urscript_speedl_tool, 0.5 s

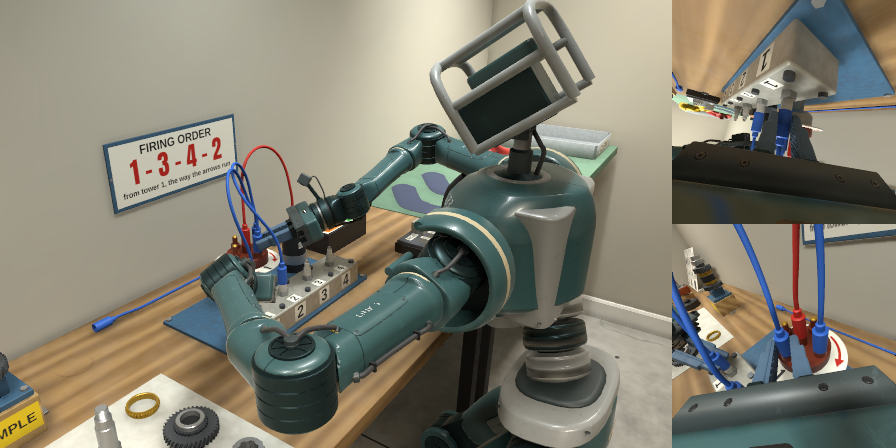R -157 482 1060, -91 33 -23, -25 -1 97, 17. L -158 525 923, 6 58 81, -100 -2 9, 18. Base. Camera 1466, 0 39 92, 100 1 0

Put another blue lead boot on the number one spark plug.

speedl(in_tool([0.044, 0.000, -0.020, 0.00, 0.07, -0.01]), a=5) # right
rq_move(255) # right
speedl(in_tool([-0.037, 0.000, -0.030, 0.01, -0.07, 0.00]), a=5) # left
rq_move(255) # left
set_base([0.000, 0.000, 0.000])
